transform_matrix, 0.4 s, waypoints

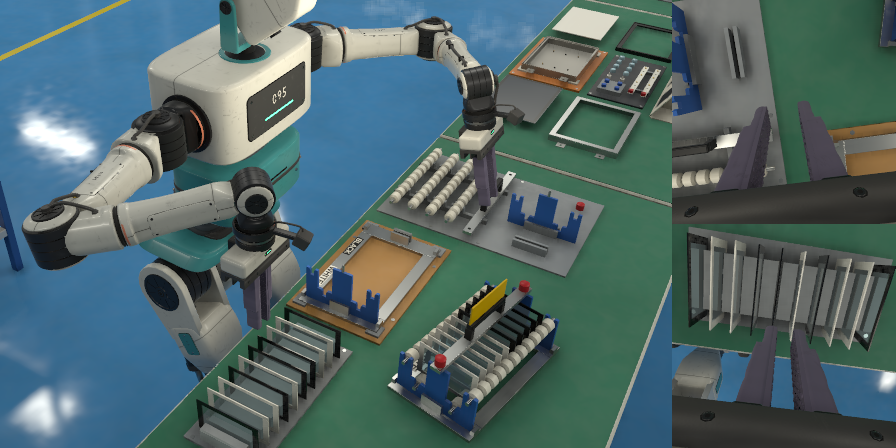R 339 -355 174, 0 0 -100, 0 -100 0, 15. L 528 234 155, 24 0 -97, 0 -100 0, 30. Base. Camera 937 -1163 1116, -39 70 -60, 86 51 3
right matrix: 1.000 -0.001 0.002 0.339 -0.001 -1.000 0.001 -0.355 0.002 -0.001 -1.000 0.174; gripper: 0.015
left matrix: 0.970 -0.002 0.244 0.528 -0.002 -1.000 -0.003 0.234 0.244 0.002 -0.970 0.155; gripper: 0.030
base: 0.000 0.000 0.000

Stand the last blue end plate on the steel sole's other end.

right matrix: 1.000 -0.001 0.002 0.339 -0.001 -1.000 0.000 -0.355 0.002 0.000 -1.000 0.174
left matrix: 0.969 0.001 0.248 0.598 0.000 -1.000 0.002 0.382 0.248 -0.002 -0.969 0.137
